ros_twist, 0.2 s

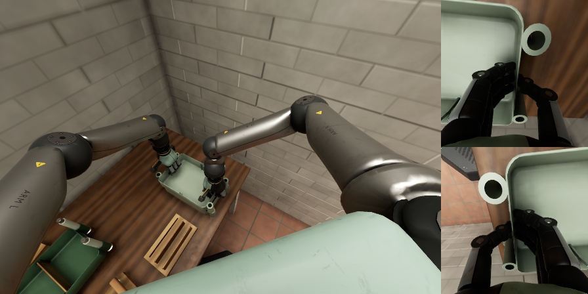R 431 -86 92, 1 1 -100, 73 68 1, 0, tips 0 -8 144, 23 6 146, 0 6 146, -23 6 146. L 617 89 92, 0 1 -100, 72 69 1, 0, tips 0 8 144, 23 -6 146, 0 -6 146, -23 -6 146. Base. Camera 129 -22 829, 59 -17 -79, -28 -96 0

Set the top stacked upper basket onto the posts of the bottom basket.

right_twist: {linear: {x: 0.000, y: -0.001, z: 0.010}, angular: {x: 0.00, y: 0.00, z: 0.00}}
right_gripper: {position: 0.000}
right_thumb: {thumb_x: 0.000, thumb_y: -0.003, thumb_z: 0.006}
right_index: {index_x: 0.000, index_y: 0.000, index_z: 0.000}
right_middle: {middle_x: 0.000, middle_y: 0.000, middle_z: 0.000}
right_ring: {ring_x: 0.000, ring_y: 0.000, ring_z: 0.000}
left_twist: {linear: {x: -0.001, y: 0.001, z: 0.008}, angular: {x: 0.00, y: 0.00, z: 0.00}}
left_gripper: {position: 0.001}
left_thumb: {thumb_x: 0.000, thumb_y: 0.000, thumb_z: 0.000}
left_index: {index_x: 0.000, index_y: 0.000, index_z: 0.000}
left_middle: {middle_x: 0.000, middle_y: 0.000, middle_z: 0.000}
left_ring: {ring_x: 0.000, ring_y: 0.000, ring_z: 0.000}
cmd_vel: {linear: {x: 0.000, y: 0.000}, angular: {z: 0.00}}
